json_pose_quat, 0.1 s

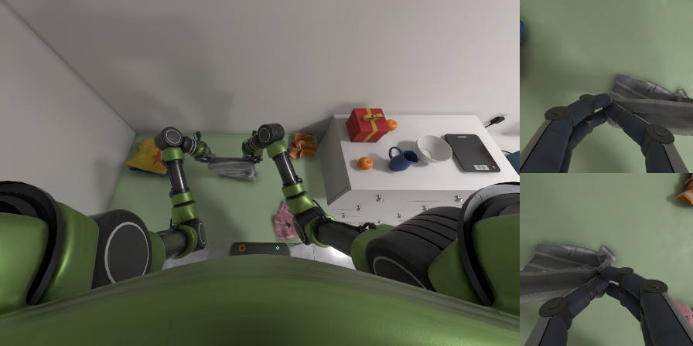R 514 32 963, 11 0 -99, 0 -100 0, 0, tips 0 -7 146, 12 4 147, -12 5 147. L 517 256 963, 22 1 -98, 2 -100 -1, 0, tips 0 7 145, 12 -4 146, -12 -4 147. Base. Head 0 64. Camera 95 1 1683, 43 0 -90, 0 -100 0
{"right": {"position": [0.514, 0.032, 0.963], "rotation": [0.002, 0.999, -0.001, 0.053], "gripper": 0.000, "thumb": [0.000, -0.007, 0.146], "index": [0.012, 0.004, 0.147], "middle": [-0.012, 0.005, 0.147]}, "left": {"position": [0.517, 0.256, 0.963], "rotation": [0.004, -0.994, -0.009, -0.109], "gripper": 0.000, "thumb": [0.000, 0.007, 0.145], "index": [0.012, -0.004, 0.146], "middle": [-0.012, -0.004, 0.147]}, "base": [0.000, 0.000, 0.000], "head": [0.002, 1.120]}

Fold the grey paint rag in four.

{"right": {"position": [0.494, 0.030, 0.940], "rotation": [0.002, 0.998, -0.002, 0.070], "thumb": [0.000, 0.010, 0.137], "index": [0.012, -0.009, 0.140], "middle": [-0.012, -0.008, 0.141]}, "left": {"position": [0.497, 0.256, 0.940], "rotation": [0.006, -0.994, -0.005, -0.105], "thumb": [0.000, -0.009, 0.137], "index": [0.012, 0.007, 0.141], "middle": [-0.012, 0.007, 0.141]}}
